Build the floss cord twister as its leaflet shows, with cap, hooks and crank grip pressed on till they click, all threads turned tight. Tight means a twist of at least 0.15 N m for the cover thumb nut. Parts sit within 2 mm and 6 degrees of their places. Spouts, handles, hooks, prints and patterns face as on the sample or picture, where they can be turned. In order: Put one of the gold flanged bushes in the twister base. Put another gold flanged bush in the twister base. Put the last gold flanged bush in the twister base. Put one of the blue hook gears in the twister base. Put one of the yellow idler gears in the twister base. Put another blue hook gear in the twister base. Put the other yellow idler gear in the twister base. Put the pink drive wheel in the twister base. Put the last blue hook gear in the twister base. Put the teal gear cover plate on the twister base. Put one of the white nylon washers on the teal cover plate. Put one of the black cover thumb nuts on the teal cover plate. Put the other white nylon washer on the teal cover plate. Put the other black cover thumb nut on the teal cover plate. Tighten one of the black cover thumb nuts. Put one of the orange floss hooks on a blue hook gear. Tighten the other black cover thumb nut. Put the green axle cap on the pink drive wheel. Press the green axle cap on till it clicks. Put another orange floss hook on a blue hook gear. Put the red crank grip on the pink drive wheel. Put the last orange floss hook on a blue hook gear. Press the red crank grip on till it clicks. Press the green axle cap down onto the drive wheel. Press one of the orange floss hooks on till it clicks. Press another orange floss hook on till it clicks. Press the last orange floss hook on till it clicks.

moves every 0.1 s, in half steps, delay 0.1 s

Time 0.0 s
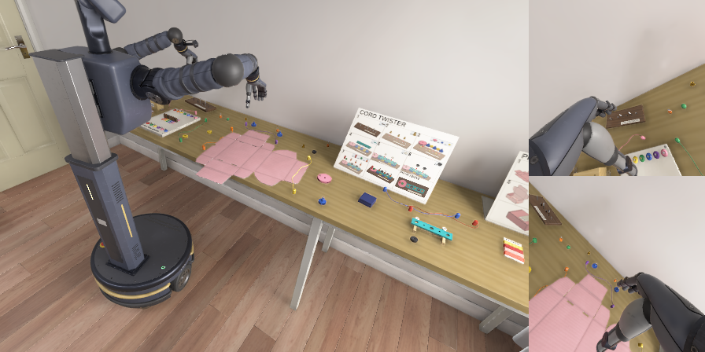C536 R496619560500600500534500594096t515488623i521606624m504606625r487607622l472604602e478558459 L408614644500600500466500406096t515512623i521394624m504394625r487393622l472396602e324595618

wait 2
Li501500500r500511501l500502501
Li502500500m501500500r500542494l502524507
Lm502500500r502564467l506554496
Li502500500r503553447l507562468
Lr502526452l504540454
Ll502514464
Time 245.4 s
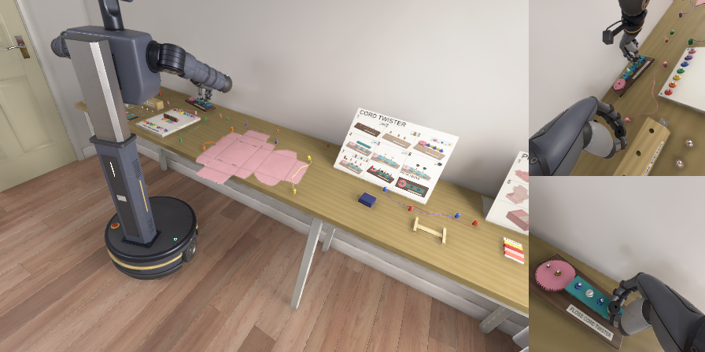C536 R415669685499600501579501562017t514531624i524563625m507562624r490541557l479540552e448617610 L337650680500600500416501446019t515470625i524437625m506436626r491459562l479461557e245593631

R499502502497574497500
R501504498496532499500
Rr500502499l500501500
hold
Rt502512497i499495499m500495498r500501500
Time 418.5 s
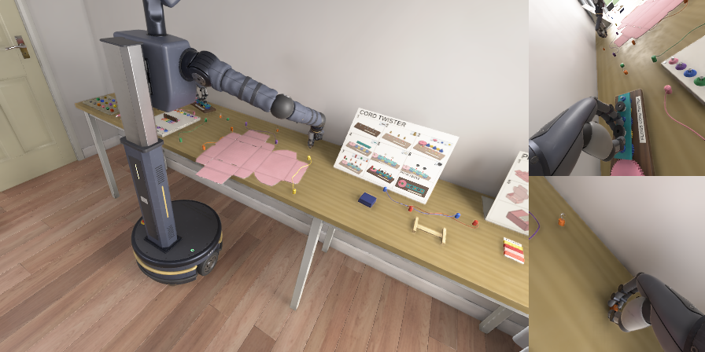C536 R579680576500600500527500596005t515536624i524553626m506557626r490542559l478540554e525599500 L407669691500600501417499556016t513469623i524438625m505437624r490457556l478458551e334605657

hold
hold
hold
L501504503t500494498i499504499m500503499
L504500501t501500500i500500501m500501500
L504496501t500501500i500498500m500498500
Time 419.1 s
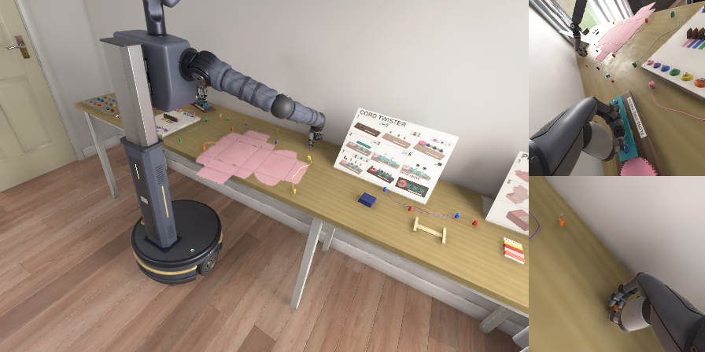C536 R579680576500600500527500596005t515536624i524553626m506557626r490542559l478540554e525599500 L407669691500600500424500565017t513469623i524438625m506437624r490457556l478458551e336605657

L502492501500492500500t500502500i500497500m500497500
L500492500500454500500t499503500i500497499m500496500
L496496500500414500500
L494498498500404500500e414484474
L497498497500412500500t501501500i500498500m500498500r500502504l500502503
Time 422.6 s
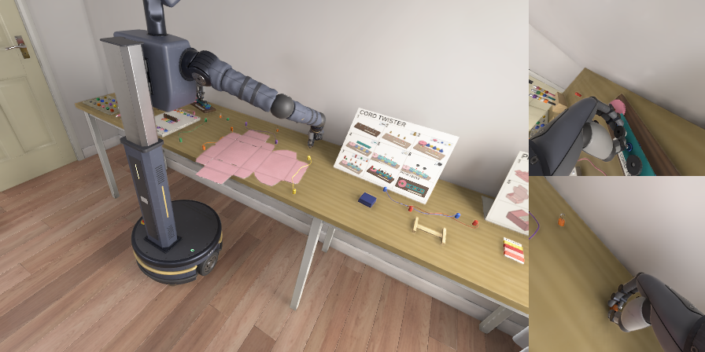C536 R579680576500600500527500596005t515536624i524553626m506557626r490542559l478540554e525599500 L408669691500600500556500417017t514469623i523438625m506437625r490460561l479460555e341621650

L500510496500610500500t501487496m500509497r500499497l500500498e399458501
L498508495498616499500l500499498e400452495
L497508497497616501500r500499498l500499498e407448491
L495508496497614501500e424444493
L495508496498602499500r500499499l500499499e448448498
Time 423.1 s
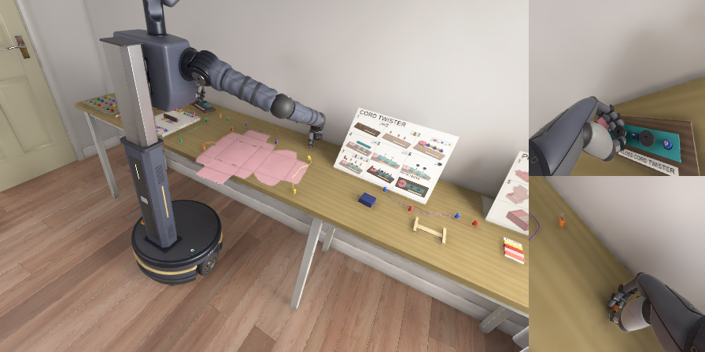C536 R579680576500600500527500596005t515536624i524553626m506557626r490542559l478540554e525599501 L408669691499600500462500408016t514469623i524439625m506438625r490459557l479459552e318608650

L494508498498586499500e469454503
L494508498498578499500
L494508500498572499500t500487497r499499499
L495508502500568500500
L495508502500568500500
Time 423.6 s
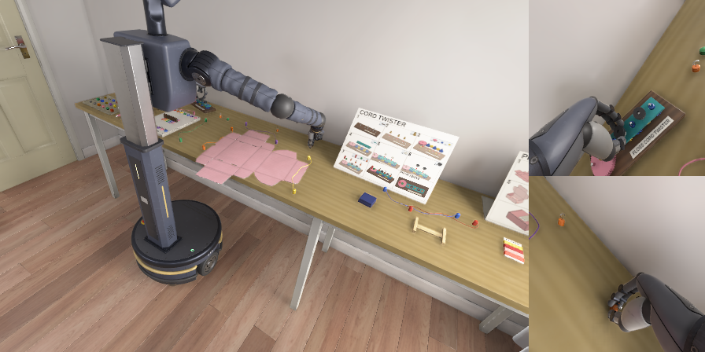C536 R579680576500600500527500596005t515536624i524553626m506557626r490542559l478540554e525599500 L407669691500600500409500458016t514469623i524438625m506438625r490458556l478458551e315599651

L495508502499570502500
L494508504499574502500
L496508505500580500500e548536509
L496508505498590499500e568540512
L499508504497602501500
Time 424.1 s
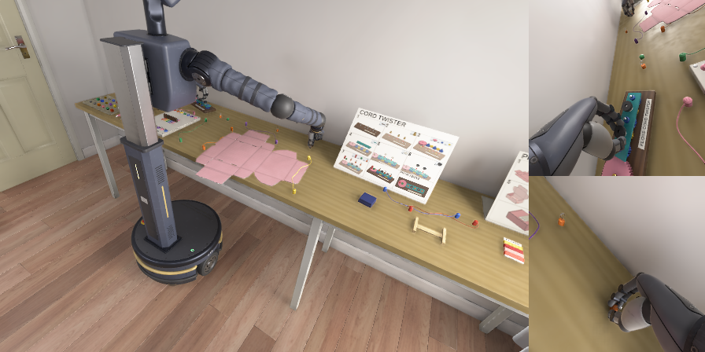C536 R579680576500600500527500596005t515536624i524553626m506557626r490542559l478540554e525599500 L407669691500600501403500525016t514469624i524438625m506438625r490458556l478458551e326605654

L501508503499582502500
L501506503499542502500t498487496r500499500
L499506502
hold
Lm500506498
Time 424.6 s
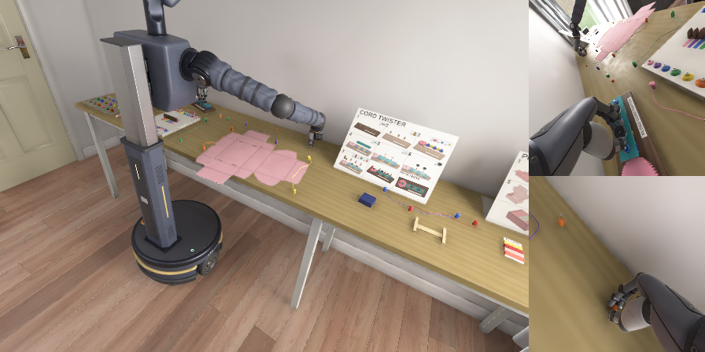C536 R579680576500600500527500596005t515536624i524553626m506557626r490542559l478540554e525599500 L408669691500600500425500566016t514470624i524439625m506439624r490457556l478458551e337606657

L499504502t500494498i499503499m500503499
L499502502t501500500i500499500m500501500
L499498502t500501500i500498500m500499500
L499494502t500502500i500497500m500497500
L497492501500470500500t500504500i500496500m500496500
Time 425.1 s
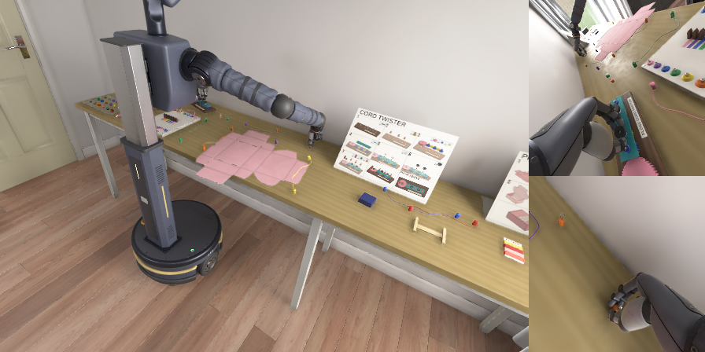C536 R579680576500600500527500596005t515536624i524553626m506557626r490542559l478540554e525599500 L408669691499600500425499566020t514472624i524436625m506437625r490457556l478458551e336606657

L496494500500426500500t500505500i500494500m500494500r500502502l500501502
L494498498500404500500t501503500r500503504
L497498497501406498500i500497500r500502507l501502506e421480477
L499500497501412498500l500501503
L499500497501420498500r500500504
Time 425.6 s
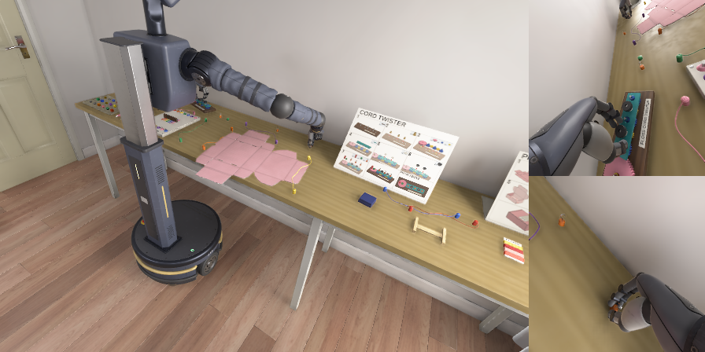C536 R579680576500600500527500596005t515536624i524553626m506557626r490542559l478540554e525599500 L407668691499600500400499496030t515476624i524430625m506431625r490460562l478460556e318602652

L502500494500426500500r500500502l501501503
L502500494498428499500r500500502e483506487
L501500496498426499500r500500502l501501503
L503500499500424500500l500500502
L504500501503420499500r500500501
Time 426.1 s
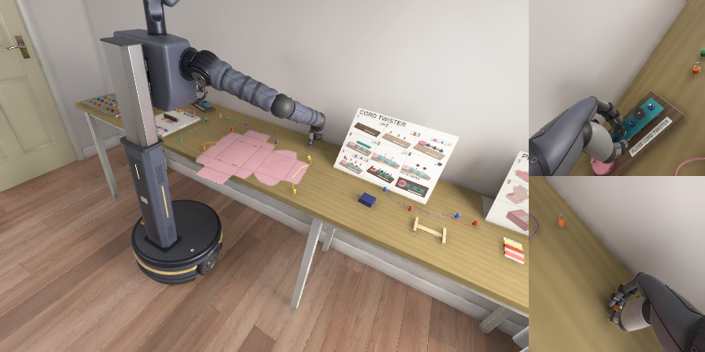C536 R579680576500600500527500596005t515536624i524553626m506557626r490542559l478540554e525599501 L407668690499600499424499435030t515476624i524430625m506431625r490460566l479461559e314604649

L502500501503408499500
L504500501500394500500
L504500501500386500500e579552510
L504500501500386500500
L503502503501386503500
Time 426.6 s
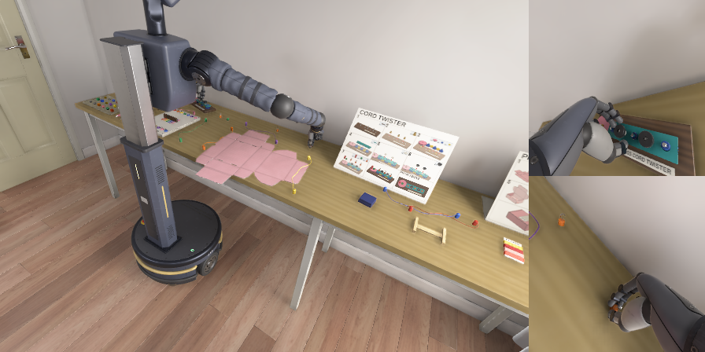C536 R579680576500600500527500596005t515536624i524553626m506557626r490542559l478540554e525599500 L408668690501600500508500400030t515476624i524430625m506431625r490460566l479461560e329617650

L500506504499388502500
L499506502499422502500
L500504500499466504500
hold
Lt503500500
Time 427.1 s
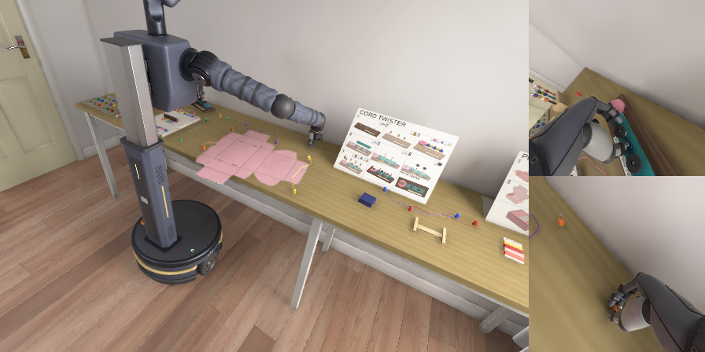C536 R579680576500600500527500596005t515536624i524553626m506557626r490542559l478540554e525599500 L408668690500600500560500420030t513476624i524430625m506431625r490460566l479461560e345623649

Lt504500501
Lt503501501i500502500m500502500
Li500504500m500504500
Lt502501500i500504500m500504500
Li500504500m500504500
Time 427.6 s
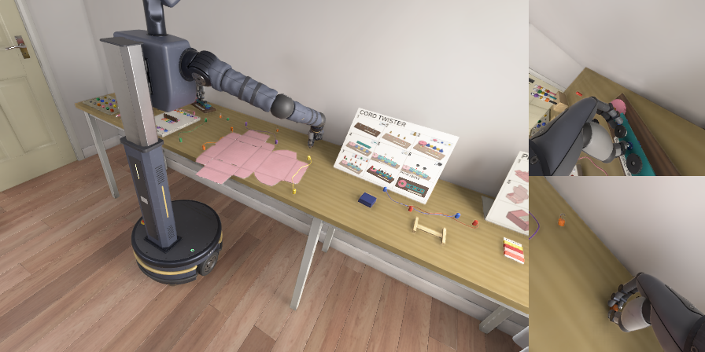C536 R579680576500600500527500596005t515536624i524553626m506557626r490542559l478540554e525599500 L408668690500600500560500420028t513476624i524434625m506434625r490460566l479461560e345623649

Li500504500m500505500
Lt502497500i499500500m500501500
Lt503491499i499502499m500502499r500500498l500500499
Lt503485497i499504499m500504498r500500497l501500497
Lt504482496i499507498m500507497
Lr500500497l501499497
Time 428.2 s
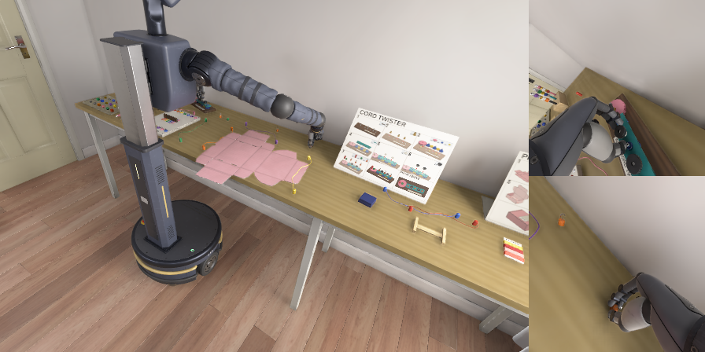C536 R579680576500600500527500596005t515536624i524553626m506557626r490542559l478540554e525599500 L408669691500600500560500420019t514470623i523436625m506436625r490460564l479461558e345623649

L502502501500504500500t502489497i499507498m500507498r500500497l501500497
L501504498500538500500t502488497i499507498m499507498e464484506
L501510496498582499500r500500497l500500498
L498510495498608499500l500500498
L496508494498616499500t501488496r500499497l500500498e395452495
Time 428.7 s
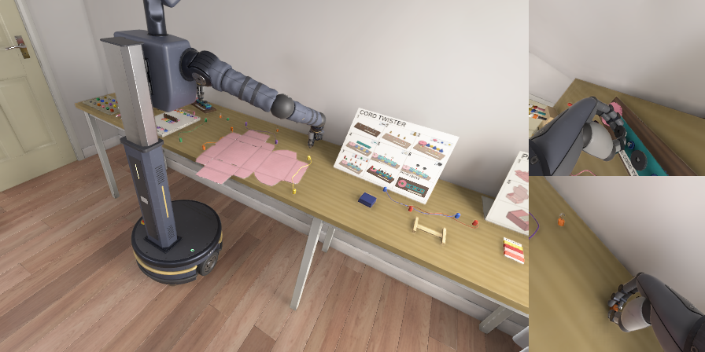C536 R580680576500600500527500596005t515536624i524553626m506557626r490542559l478540554e525599500 L408669690500600500526500403017t514469623i523437625m505437625r490460560l479460554e332618650

L495508496500616500500e404444494
L495508496500614500500i499508498r500499498l500499498e421444494
L494508498498604499500e445446499
L494508498497588501500e466452505
L494508498498578499500t501489497r500499499l500499499e485462507
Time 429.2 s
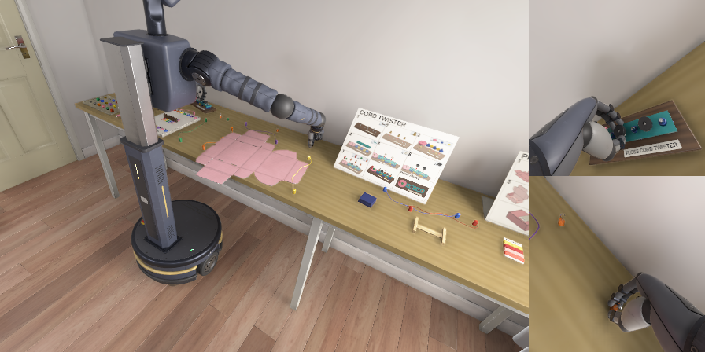C536 R579680576500600500527500596005t515536624i524553626m506557626r490542559l478540554e525599500 L408669690500600500433500425016t514468623i523436625m505437625r490459557l479460552e315604650

L496508500498574499500
L496508500500570500500
L495508502499568502500t501489497m501508497r499498499l500499500
L495508502499570502500
L495508502499576502500
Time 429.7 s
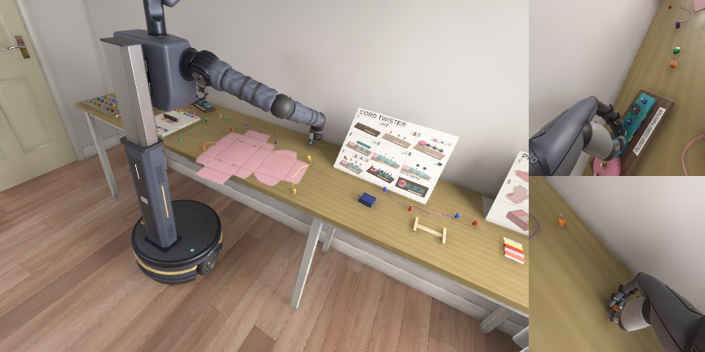C536 R579680576500600500527500596005t515536624i524553626m506557626r490542559l478540554e525599500 L408669691499600500402499481017t514468623i523436625m506437625r490457556l478458551e317600652

L495508502498582499500
L497508503498592499500
L499508502499602502500
L500508500499582502500
L500506500498542499500
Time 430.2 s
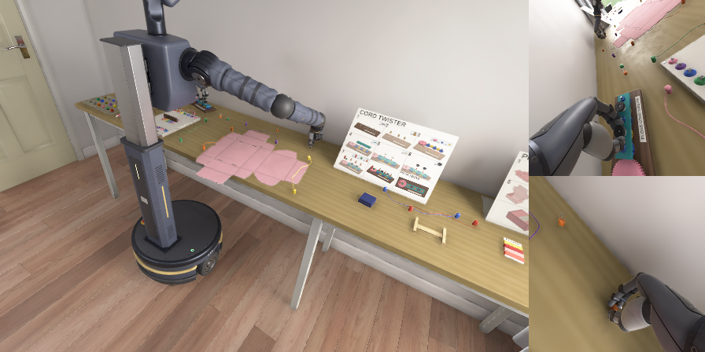C536 R579680576500600500527500596005t515536624i524553626m506557626r490542559l478540554e525599500 L408669691500600501418499557017t513469623i523437625m507437624r490457556l478458551e335605657

hold
Lt501487496m499506498
Lt501488496i499506498
L500506500t501494498i500503499m500503499
L502502501t500501500i500499500m501500500
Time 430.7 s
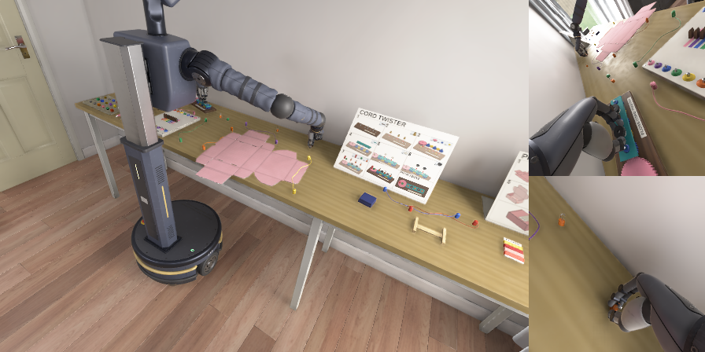C536 R579680576500600500527500596005t515536624i524553626m506557626r490542559l478540554e525599501 L408669691501600500424500565017t513469623i523438625m506437624r490457556l478458551e336605657

L502498501t500502500i500498500m501498500
L502494501t500503500i500497500m500497500
L500492500499472502500t500503500i500497500m500496500
L496494500501426503500
L492498499502404501500i500498500
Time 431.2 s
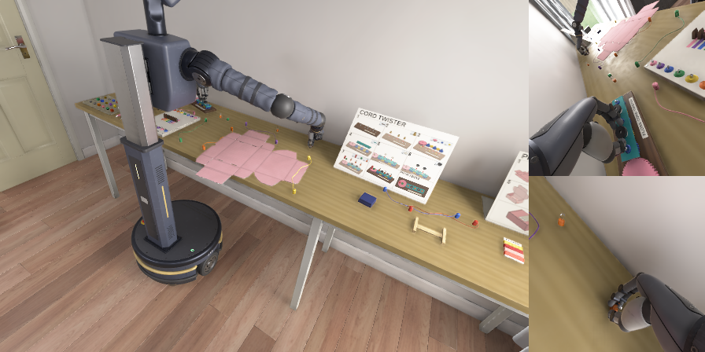C536 R580680576500600500527500596005t515536624i524553626m506557626r490542559l478540554e525599500 L408668691499600500415499553024t513473623i524434625m507434625r490457556l478458551e330604656

L494498498501408498500t501501500i500498500m500498500r500501502l500500503
L499500497501416498500t501501501e442478483
L501500498501422498500r501503503l501502504
L501500496499428497500r500502503
L501500496498430499500i500499500r500501504l501502503
